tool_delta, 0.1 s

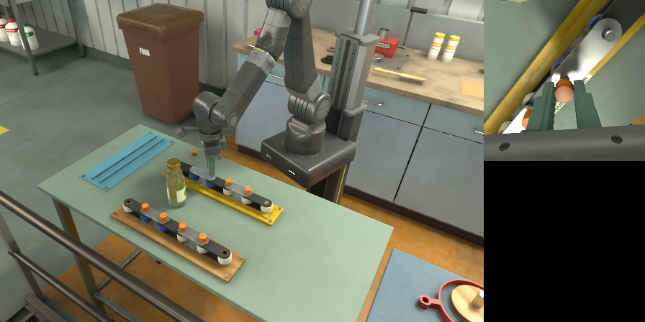R -77 739 927, 0 100 0, -22 0 97, 19. Base. Camera 1689, 2 61 80, 100 -3 0

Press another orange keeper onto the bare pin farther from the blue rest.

R500500508500500500481 B500500500
